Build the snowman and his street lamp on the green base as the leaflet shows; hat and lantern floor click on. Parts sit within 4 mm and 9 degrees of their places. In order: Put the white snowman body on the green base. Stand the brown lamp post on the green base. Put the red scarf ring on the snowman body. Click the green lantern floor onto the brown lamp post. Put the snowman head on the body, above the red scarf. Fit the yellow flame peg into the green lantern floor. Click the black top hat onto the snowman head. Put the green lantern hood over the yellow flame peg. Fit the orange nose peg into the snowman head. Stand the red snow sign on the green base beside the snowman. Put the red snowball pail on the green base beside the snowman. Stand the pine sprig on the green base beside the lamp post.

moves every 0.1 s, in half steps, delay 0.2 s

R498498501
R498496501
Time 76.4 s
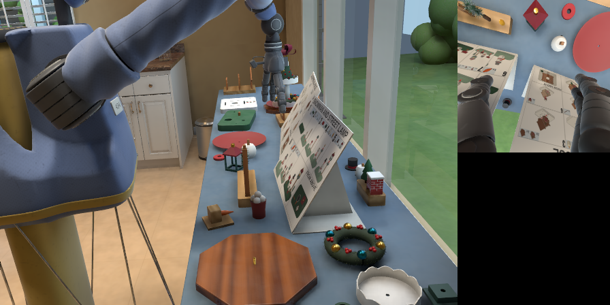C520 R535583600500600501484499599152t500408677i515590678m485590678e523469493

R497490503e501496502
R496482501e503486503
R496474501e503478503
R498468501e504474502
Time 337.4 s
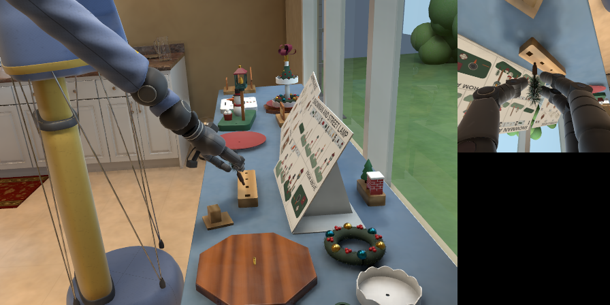C520 R496606518550573546433499574021t500478677i515521678m485520678e378461468

R503478608498500504500e533510495
R503482608497498503500e540516497
R503484611495500504500e550516497
R503486611497500505500e558518497
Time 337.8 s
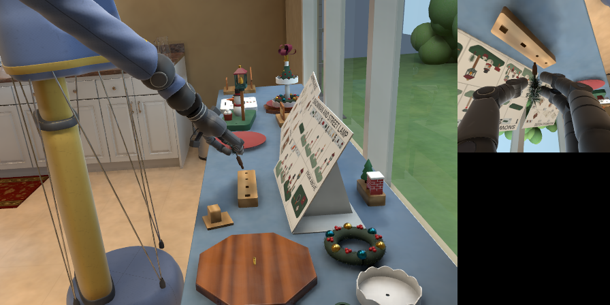C520 R497602541548575544433499575021t500477677i515521678m485520678e381461468

R504488610497500505500e567522498
R506490611495500504500e581522499
R504494612495500507500e599524505
R503494608495500507500e609516507
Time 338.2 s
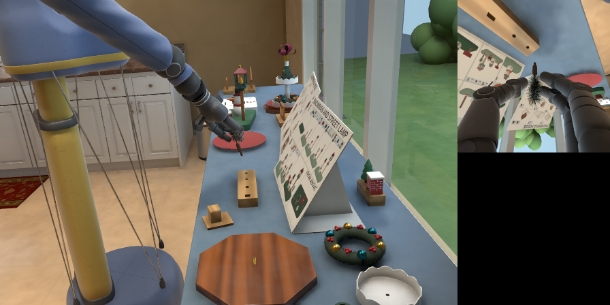C520 R497599565546578542434499575021t500477677i515521678m485520678e392465467

R503498608495500504500t500504499e621518515
R502500607495502504500e633516523
R501498597495502504500e635508532
R499500585497500505500e629502540
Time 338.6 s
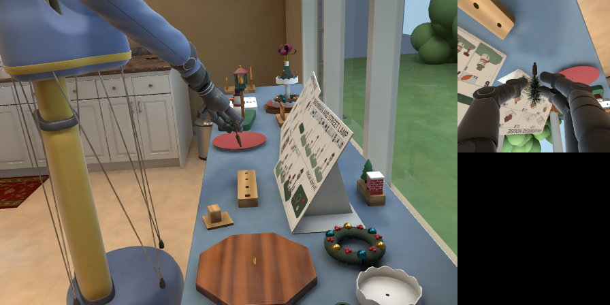C520 R498599588544581538435499576021t500478677i515521678m485520678e416470469

R499500582497500505500e634494546
R500500577495500504500
R500500574495500504500
R499500575
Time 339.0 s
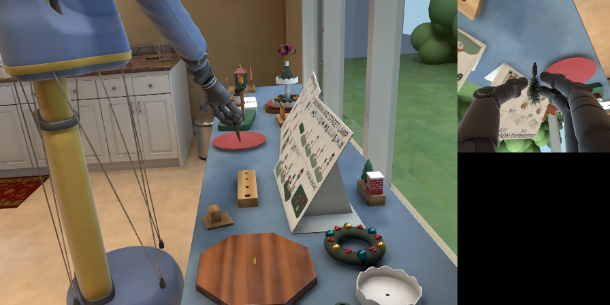C520 R499600607541584536435499576021t500478677i515521678m485521678e448470478

R497500579495500504500e616502577
R498502584495500504500e606518580
R497502598495500507500e613528595
R498502605495500507500e607538606
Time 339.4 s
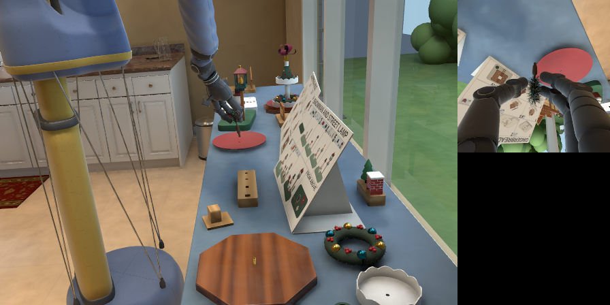C520 R499600621539586534436500576021t500478677i515521678m485521678e477468494

R498502605494502505500e599548610
R495502605494502505500e589558616
R496500603495502504500e578556618
R497498598495502504500t500505498m500498500e572538623
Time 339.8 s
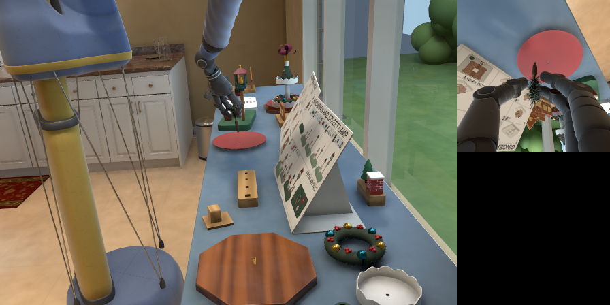C520 R499602647535589530436499577021t500478677i515521678m485521678e502477519

R496498596495502504500t500504498m500499500e571518634
R494498597495502504500
R495498599495500504500
R495498605495500504500m500498500
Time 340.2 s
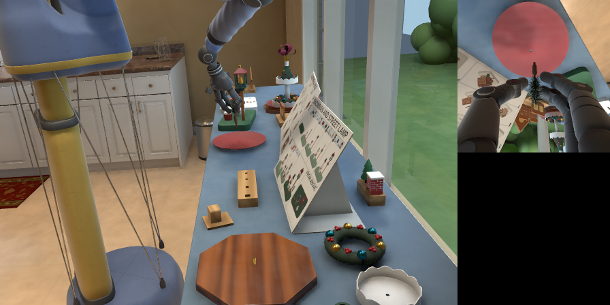C520 R498602668532590528437499577021t500478676i515521678m485521678e519486548

R495498605495502504500t500503499e537496642
R495496607494502502500t500504499e532494641
R496496609494502502500m500498499e521500629
R499498606495502504500t500503499e511502611
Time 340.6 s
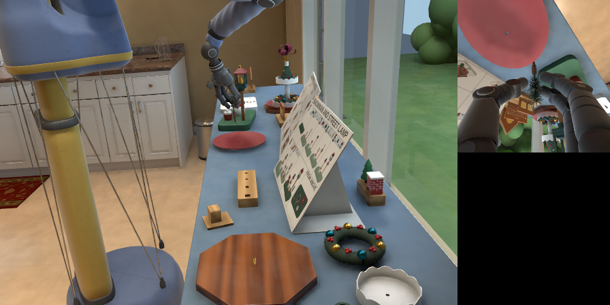C520 R498602691529592525437499578021t500478676i515521678m485521678e530487580

R503502595e504504591
R512508569498500501500
R515514542t500504499i500495498
R510508518
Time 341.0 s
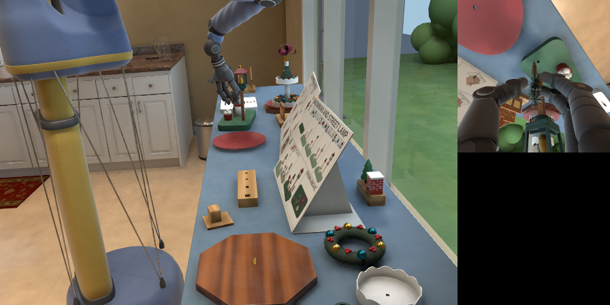C520 R498603711527593522438499578021t500478676i515521678m485521678e533487607

R501500504m500497499
Ri500497499m500498500
hold
Rm500499500
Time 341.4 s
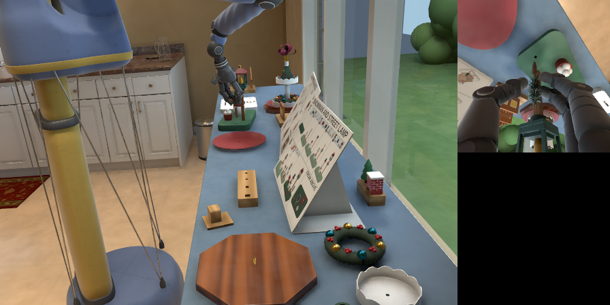C520 R501605717527594522438499578020t500478676i515520678m485520678e532489611

Ri500496499
R496496501
R494496500
hold
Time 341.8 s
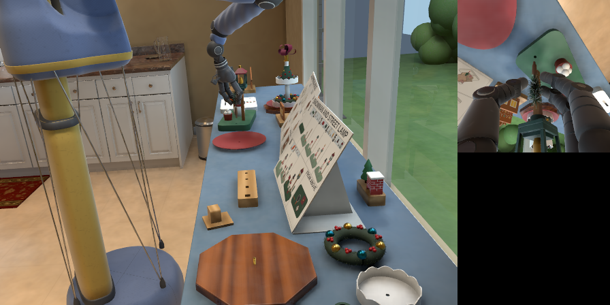C520 R501605717527594522438499578021t500478676i515521678m485521678e532489611

hold
hold
R492506499
R487514498
R489518496
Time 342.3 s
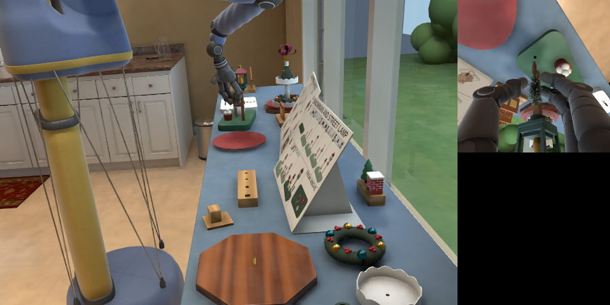C520 R500605717527594522438499578021t500478676i515521678m485521678e532489611

R492516497
R494514500
R497508503
hold
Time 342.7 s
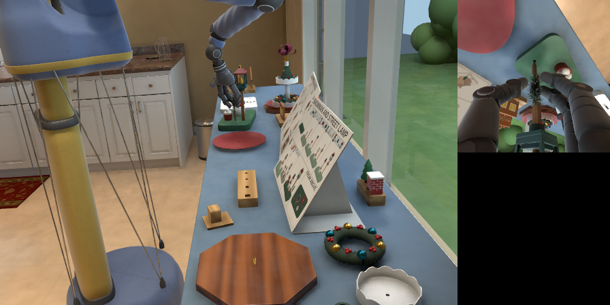C520 R499609716527594522438499578021t500478676i515521678m485521678e532492611

hold
hold
R500500500
R501502502
R501504504
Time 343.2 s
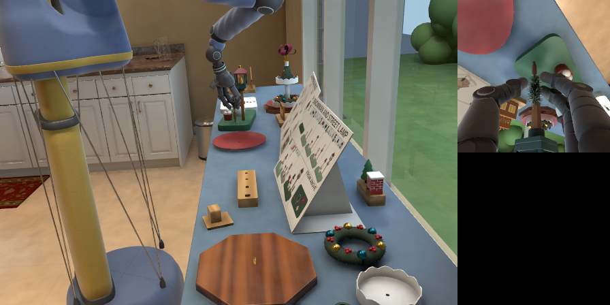C520 R499610716527594522438499578021t500478676i515521678m485521678e532493611

R501504504
R500504503
R500504503
R498504504
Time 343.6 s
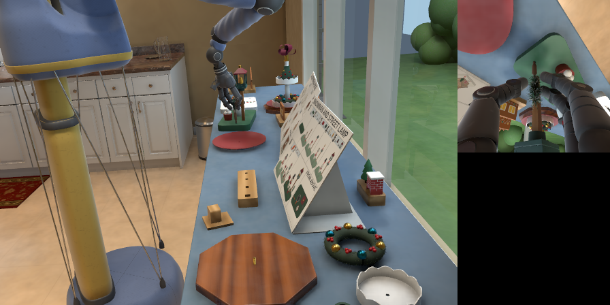C520 R500612717527594522438499578021t500478676i515521678m485521678e531494611

R497504503
hold
hold
R497498500t500503499m500497499
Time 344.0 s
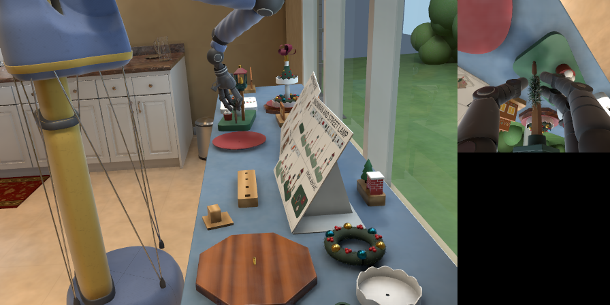C520 R500613717527594522438499578021t500478676i515521678m485521678e531494611

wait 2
R496504501
R494508500e499504496
R496510498e500502494
R498508501
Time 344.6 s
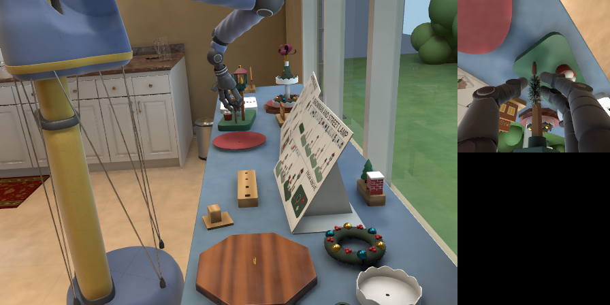C520 R500614717527594522438499578021t500478676i515521678m485521678e531495611

R497508503
R497504503
R497500500
hold
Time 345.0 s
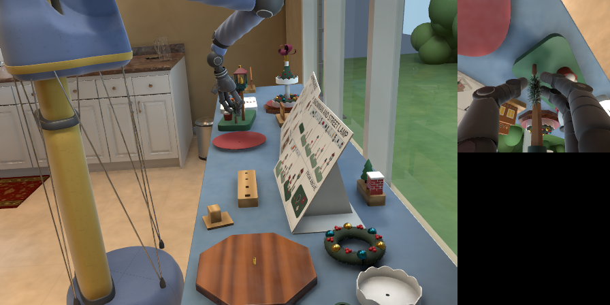C520 R500616717527594522438499578021t500478676i515521678m485520678e531496611

Rt500505499i500496499m500497499
Ri500495499
Rt500504499i500496499
Rt500501500i500499500m500499500
Rt500499500i500501500m500501500
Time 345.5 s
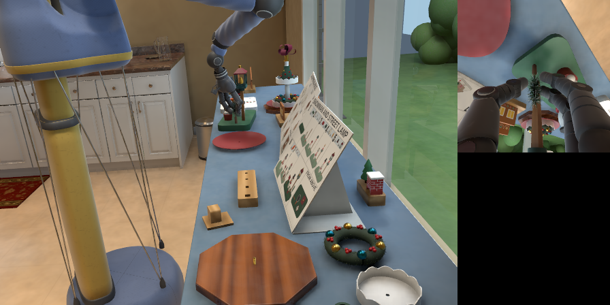C520 R500616717527594522438499578020t500478677i515520678m485520678e531496611

Rt500497500i500503500m500503500
Rt500496500i500504500m500504500
Rt500495500i500505500m500505500
Rt500491500i500510500m500510500
hold
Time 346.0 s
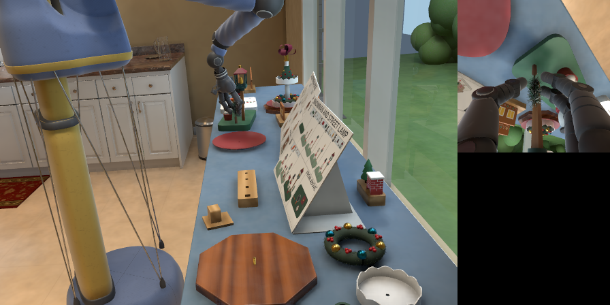C520 R500617717527594522438499578025t500475677i515523678m485522678e531496611

hold
hold
hold
hold
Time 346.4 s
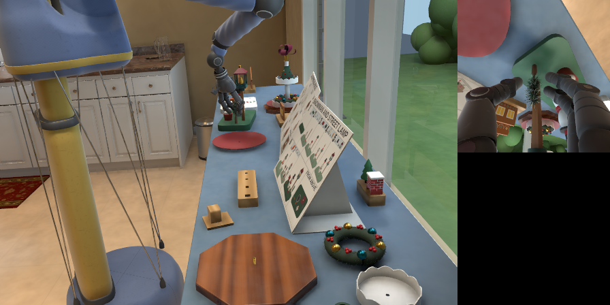C520 R500617717527594522438499578043t500466677i515532678m485532678e531496611

R493496498
R476490484
R454480465
R440466454
R433456450e503480495
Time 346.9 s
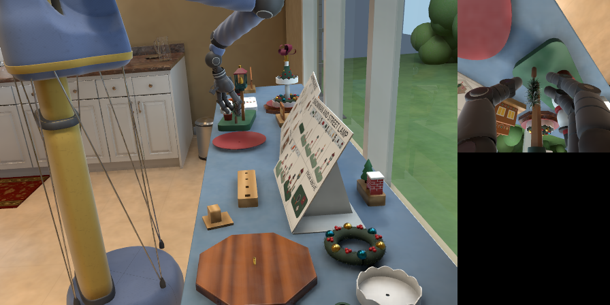C520 R498616715527594522438499578044t500466677i515532678m485532678e531496610

R433446450e507470502
R437442454e508466509
R450450464e510454521
R464464476e510444531
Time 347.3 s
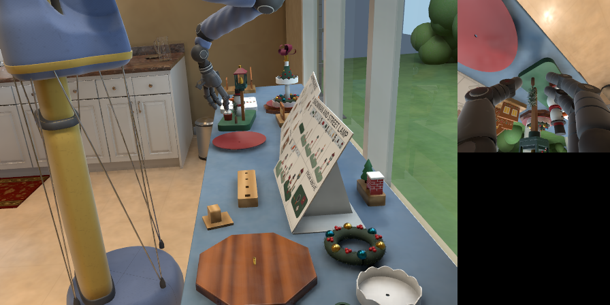C520 R482605703527593523438499578044t500466677i515533678m485532678e532492609

R478480487e505462522
Re504484502
hold
hold
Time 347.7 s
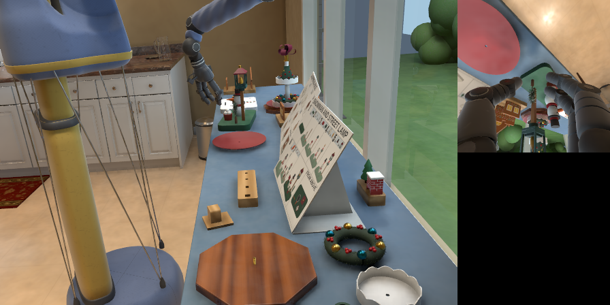C520 R476599698527593523438499578044t500466677i515533678m485532678e533483615

hold
hold
hold
hold
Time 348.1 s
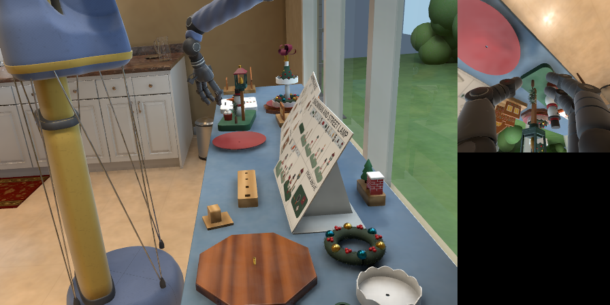C520 R476599698527594523438499578044t500466677i515533678m485532678e533482616

hold
hold
hold
hold
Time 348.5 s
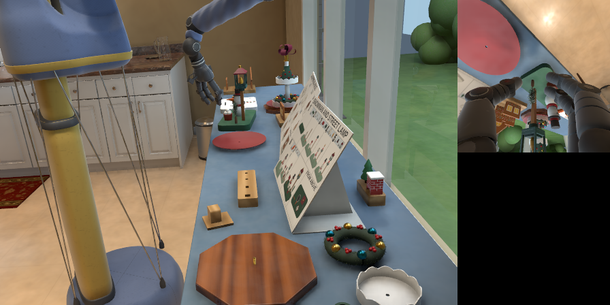C520 R476599698527594522438499578044t500466677i515533678m485532678e533482616

hold
hold
hold
hold
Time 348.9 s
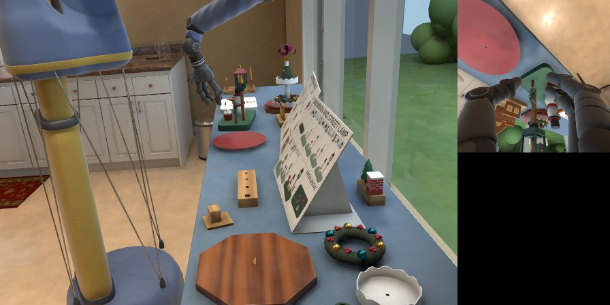C520 R476599698527594522438499578044t500466677i515533678m485532678e533482616

done
